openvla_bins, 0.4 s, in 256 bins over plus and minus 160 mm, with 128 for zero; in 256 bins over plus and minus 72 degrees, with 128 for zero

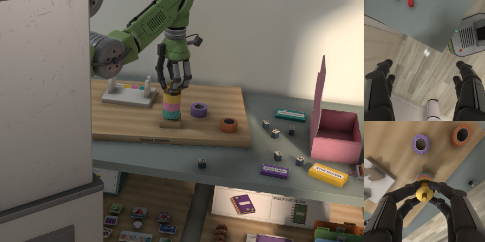R -26 -101 1732, -5 87 48, 57 42 -70, 13, tips 19 -14 146, 18 15 145, -18 16 146, -18 -15 146. L -653 -124 1664, 2 82 58, 24 55 -80, 126, tips 18 74 147, 18 -74 147, -18 -74 147, -18 74 147. Base. Camera 1707, 6 -88 -48

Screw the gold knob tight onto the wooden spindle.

128 125 127 128 128 128 35 129 116 132 127 143 134 127 145 135 127 111 135 128 128 128 128 128 128 255 128 128 128 128 128 128 128 128 128 128 128 128 128 128 128
